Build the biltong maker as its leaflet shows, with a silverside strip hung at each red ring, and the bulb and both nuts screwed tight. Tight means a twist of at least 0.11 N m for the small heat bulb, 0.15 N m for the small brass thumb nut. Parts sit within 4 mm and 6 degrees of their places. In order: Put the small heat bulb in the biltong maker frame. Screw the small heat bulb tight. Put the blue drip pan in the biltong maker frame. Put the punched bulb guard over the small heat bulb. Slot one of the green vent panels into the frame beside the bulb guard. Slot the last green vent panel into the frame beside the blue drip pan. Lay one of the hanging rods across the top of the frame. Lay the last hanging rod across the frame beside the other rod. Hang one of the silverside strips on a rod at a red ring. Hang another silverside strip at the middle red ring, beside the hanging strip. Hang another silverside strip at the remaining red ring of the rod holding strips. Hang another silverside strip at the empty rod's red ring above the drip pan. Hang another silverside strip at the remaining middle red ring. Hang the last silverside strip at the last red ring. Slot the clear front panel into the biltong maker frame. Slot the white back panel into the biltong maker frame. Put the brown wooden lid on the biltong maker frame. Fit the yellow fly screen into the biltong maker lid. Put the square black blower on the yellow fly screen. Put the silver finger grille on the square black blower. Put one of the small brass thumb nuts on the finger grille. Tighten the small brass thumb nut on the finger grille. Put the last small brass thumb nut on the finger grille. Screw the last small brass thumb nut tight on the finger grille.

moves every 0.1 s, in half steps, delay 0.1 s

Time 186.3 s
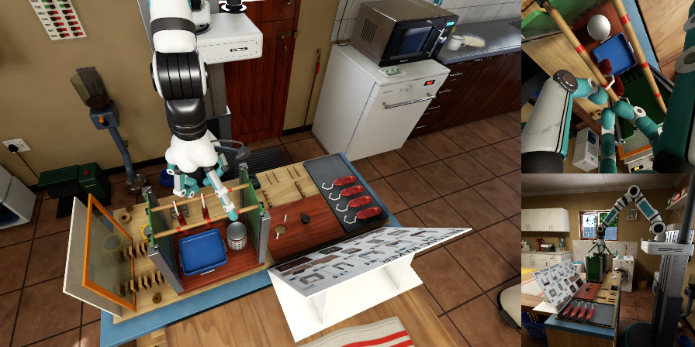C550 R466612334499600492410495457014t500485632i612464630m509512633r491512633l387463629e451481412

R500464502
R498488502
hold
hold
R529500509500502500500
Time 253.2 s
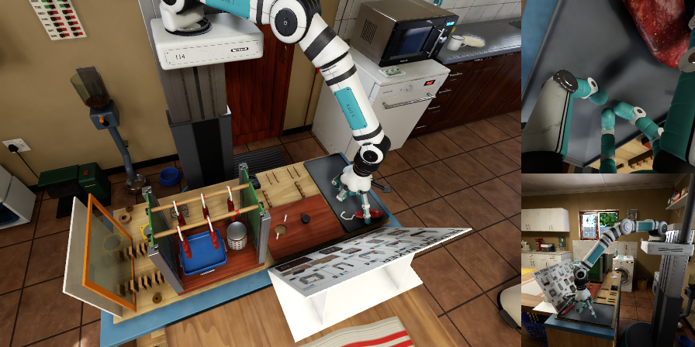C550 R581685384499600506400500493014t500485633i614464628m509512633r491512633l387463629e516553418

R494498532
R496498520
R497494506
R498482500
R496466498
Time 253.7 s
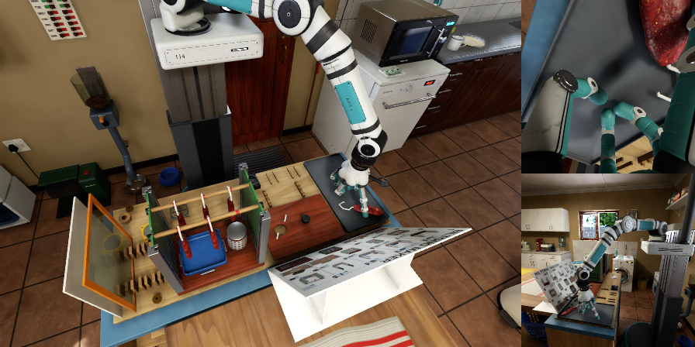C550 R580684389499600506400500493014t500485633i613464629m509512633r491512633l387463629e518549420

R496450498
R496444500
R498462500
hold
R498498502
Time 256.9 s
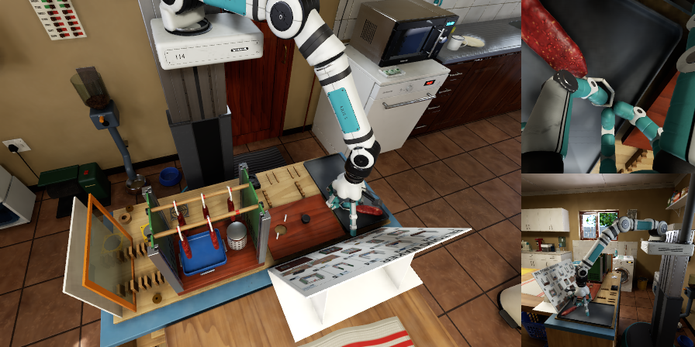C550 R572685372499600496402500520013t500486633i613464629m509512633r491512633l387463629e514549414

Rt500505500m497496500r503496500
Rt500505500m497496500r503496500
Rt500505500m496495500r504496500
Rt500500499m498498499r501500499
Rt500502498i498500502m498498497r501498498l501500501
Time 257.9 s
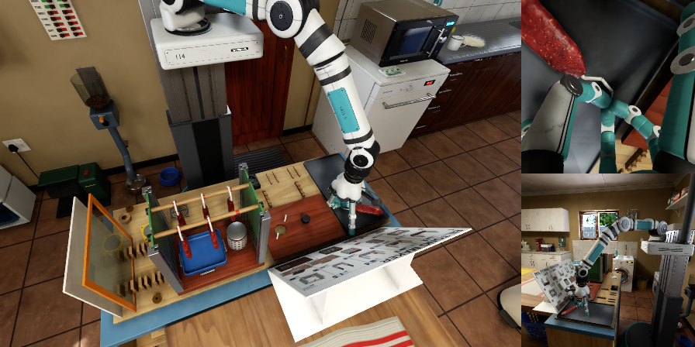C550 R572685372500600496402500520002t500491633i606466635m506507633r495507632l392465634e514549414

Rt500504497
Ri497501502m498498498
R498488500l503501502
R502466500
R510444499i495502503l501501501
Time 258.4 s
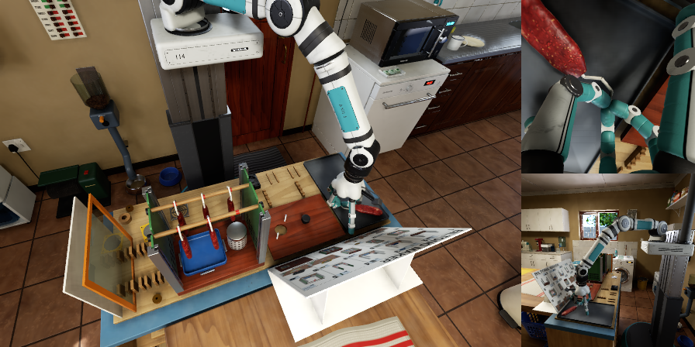C550 R572684372500600496402500520001t500491633i603466637m505507633r494507632l398466638e513548414

R520432498i495502503r501498499
R527430495
R533430494t500505496i495501503r501499500
R539432492
R547434491t500505495m499500500
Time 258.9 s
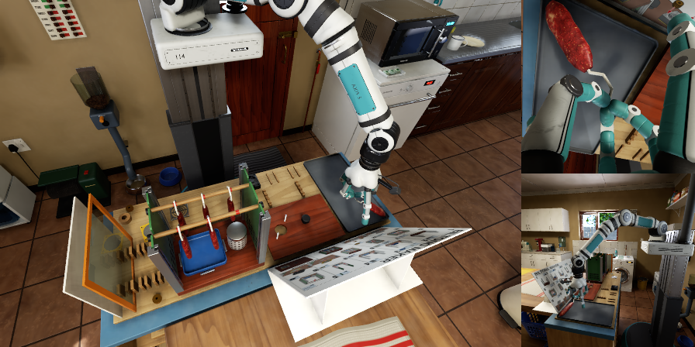C550 R579667370499600496402500520000t500491634i597469641m505505632r494505631l398467638e514538416

R553444490
R555454490
R551464490
R545472491
R537480494t500506494r500500501
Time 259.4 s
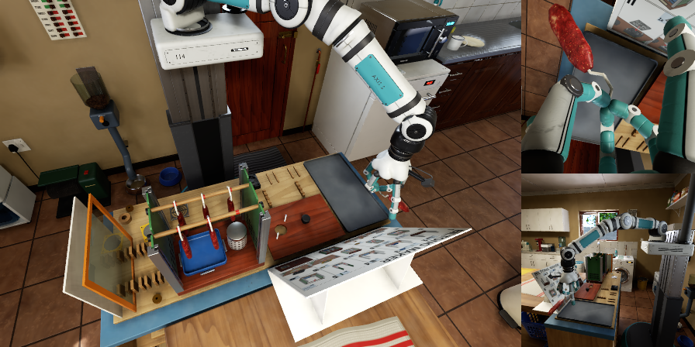C550 R594654367499600496402500520000t500491634i595469642m506505632r494505631l398467638e516544417

R530484497
R518480498
R506472501m499501501r500501501
R496462502
R487454505
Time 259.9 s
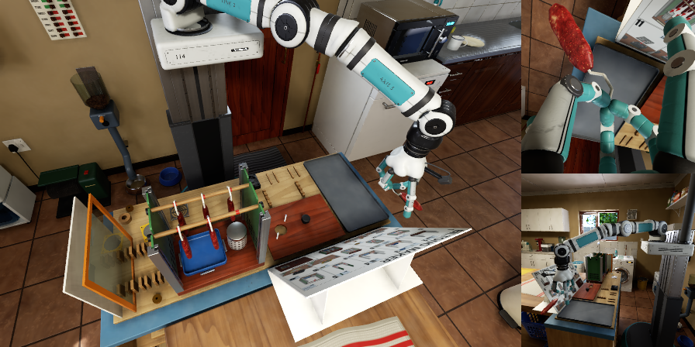C550 R600649366499600496402500520001t500491634i595469642m505506632r494506631l398467638e516556419

R485462504
R490478503
hold
hold
R469486492
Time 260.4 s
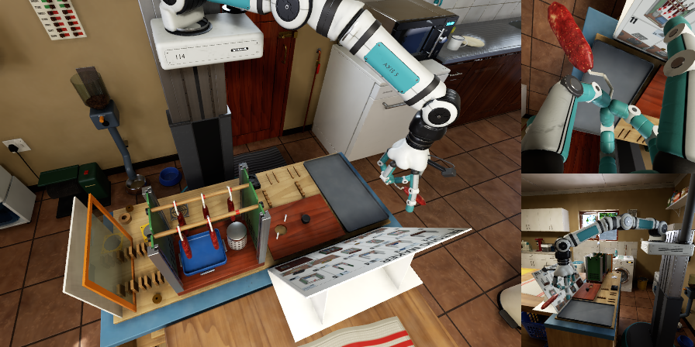C550 R599643367499600496402500520001t500491634i595469642m505506632r494506631l398467638e516545418

R437472485502500500500
R412458476
R400456475i501500499
R396454474
R398456474
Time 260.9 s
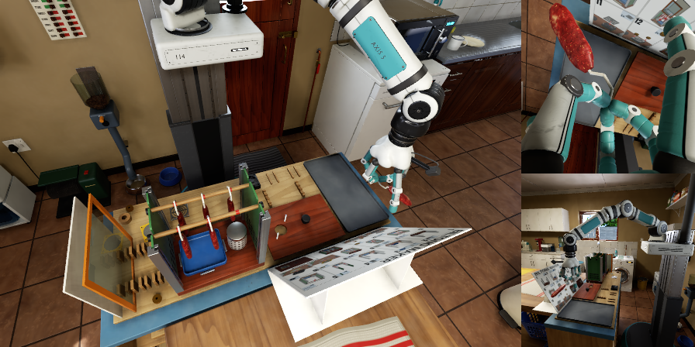C550 R580635361500600497402500520001t500491634i595469642m505506632r494506631l398467638e509524415

R398456473502500500500
R399454471
R397454470
R398454472
R398454472
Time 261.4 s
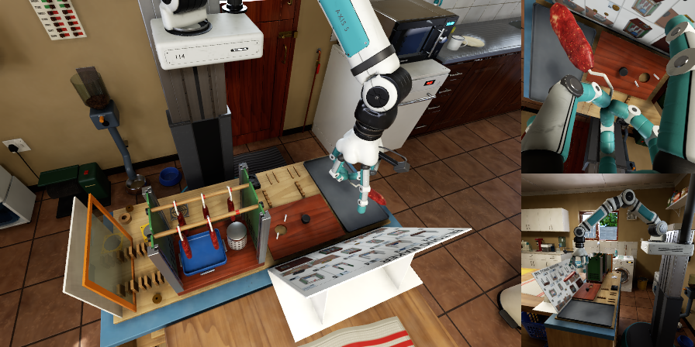C550 R553624353500600497402500520001t500491634i596469641m505506632r494506631l398467638e495503413

R399454470
R399454469
R399454469502498500500
R399454471
R399454469
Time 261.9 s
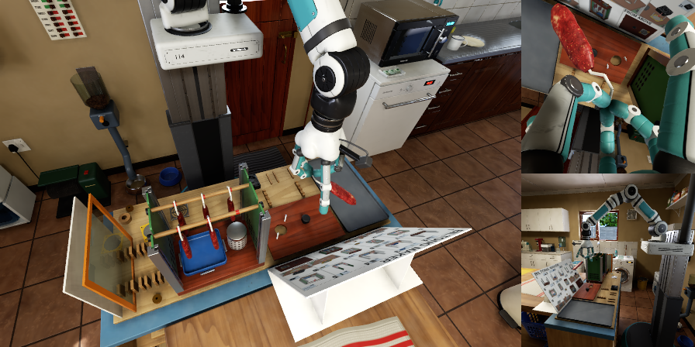C550 R527612345500600498402501519001t500491634i596469641m505506632r494506631l398467638e479490413

R399454469
R399454469500498502500
R399454471
R399456469500496502500
R399460469500490500500
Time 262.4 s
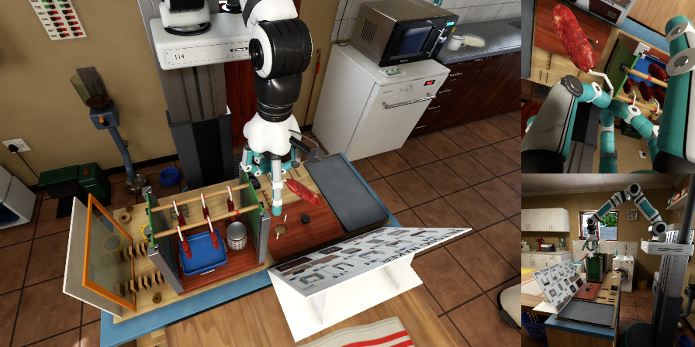C550 R500601336500600498402500518001t500491634i596469641m505506632r494506631l398467638e465482414

R397464468502480500500
R395472468502466500500
R395480468502454500500
R405486471500450500500
R420490477500452502500
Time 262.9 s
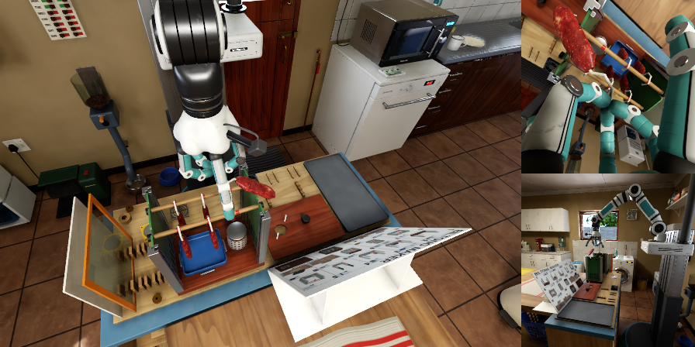C550 R473593327501600499401501489001t500491633i596469641m505506632r494506632l398467638e453479414

R441494483502462502500
R461496490502474500500
R478498496500488500500
hold
hold
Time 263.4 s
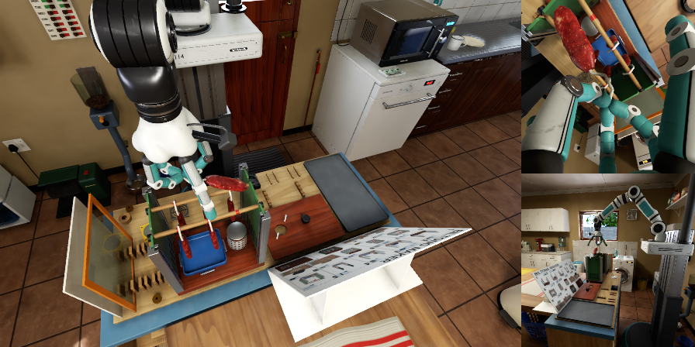C550 R462593324500600500407500464001t500491633i596469641m505506632r494506632l398467638e448480412

hold
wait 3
R500498502
hold
hold
hold
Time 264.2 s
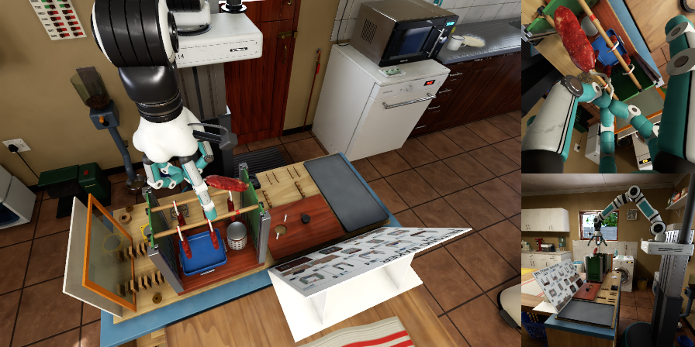C550 R462593324500600500406500465001t500491633i596469641m505506632r494506632l398467638e448480412

R503512506
R509524509
R511532507
R511530507
R517516510
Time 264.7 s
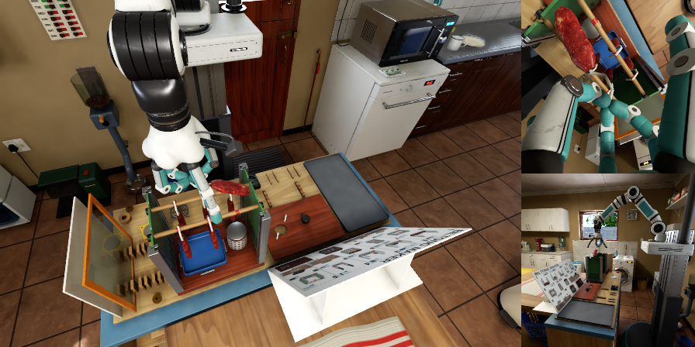C550 R464598325500600500406500465001t500491633i596469641m505506632r494506632l398467638e449481411

R523494513
R525476513
R527470513
R529468513
R531470514
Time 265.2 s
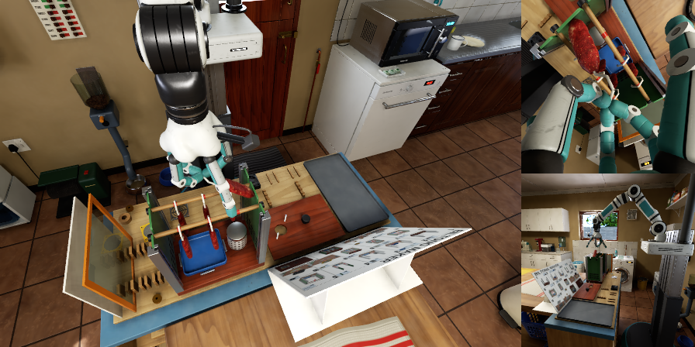C550 R471595327500600500406500465001t500492633i596469641m505506632r494506632l398467638e451480412

R530474515i499501501r502500500
R529474513t500505495i497501502m499499500l501500500
R508472505i495502503r502499500l502500501
R484468496
R475456493
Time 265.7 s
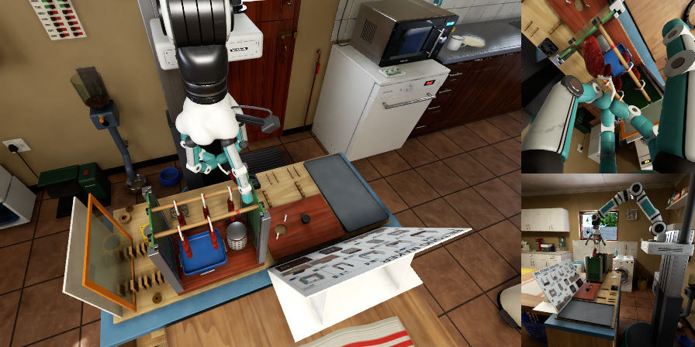C550 R477588330500600500406500465001t500492632i593470643m505507633r494507633l402468641e453478416

R479446494
R486460498t500504496i501499499m499499499l495499497
Ri503499498l494498496
Ri504499498
Ri504499498l496499497
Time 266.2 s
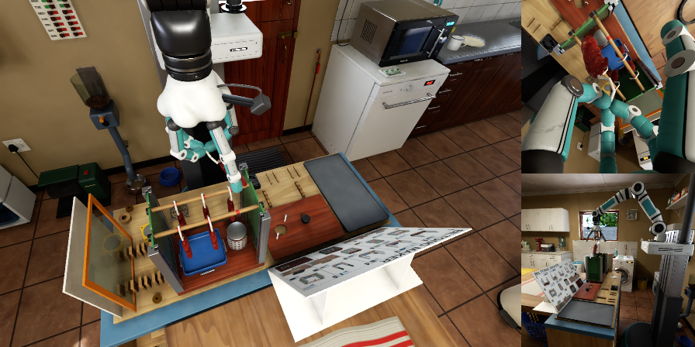C550 R474580328500600500406500465001t500492632i593470643m506507633r494507633l400467640e451476419

R498498498
R505494476502498498500
R513490453504494496500
R519490440506494497500
R517490441506496497500
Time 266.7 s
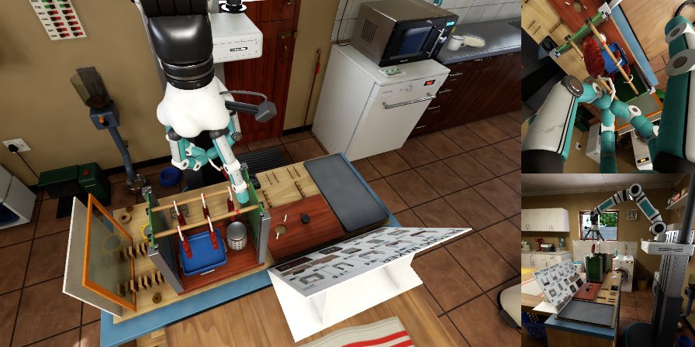C550 R476579321501600502407502462001t500492632i596469642m506507633r495507633l399467639e452479414

R513490457504496496500
R507492473
R501494488500498498500
hold
R498498502
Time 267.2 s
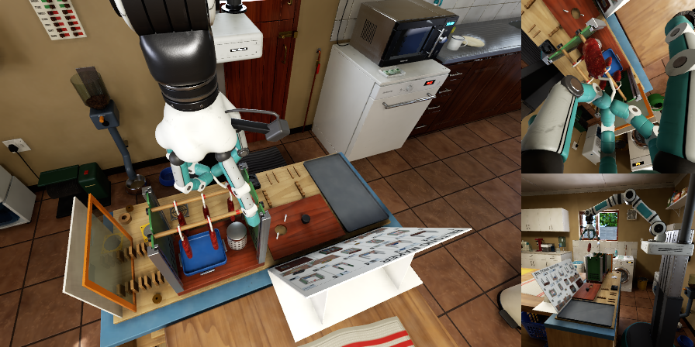C550 R479577312503600506409505460001t500492632i596469642m506507633r495507633l399467640e454487405

hold
hold
R503538494506500501500
R507576489512502503500
R505598491510502503500
